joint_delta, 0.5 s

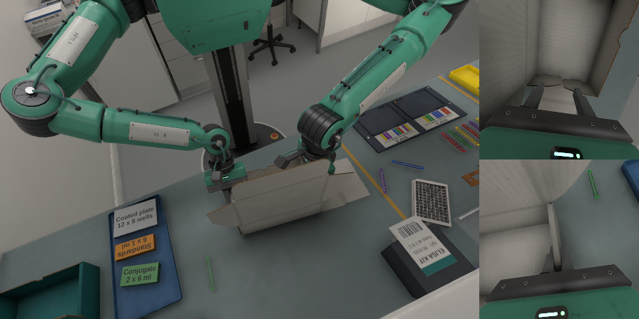R joints 86 28 -120 109 38 -64 102, 586 -103 34, 54 0 -84, 2 -100 1, 9. L joints 83 31 -101 95 81 -76 -24, 591 119 82, 2 0 -100, -100 -1 -2, 59. Torso joints 689. Base. Camera 898 -64 689, -58 1 -81, 22 96 -14

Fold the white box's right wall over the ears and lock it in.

R475495494472492517499499 L495498497494500502497501 T498 B500500500
